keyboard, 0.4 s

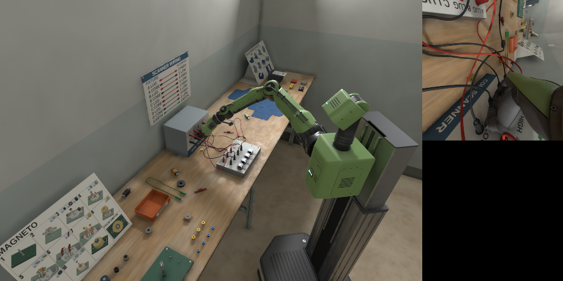R -82 957 1327, -62 61 50, -47 22 -85, 9, tips 18 29 107, 18 62 107, 6 43 75, -10 41 63. Base. Camera 1059, -1 61 79, 100 1 0

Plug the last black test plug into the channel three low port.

> d5 r2 s3 k3 q3 z10 thumb -1 -3 -1 index -1 4 0 middle 0 0 -1 ring 0 0 5
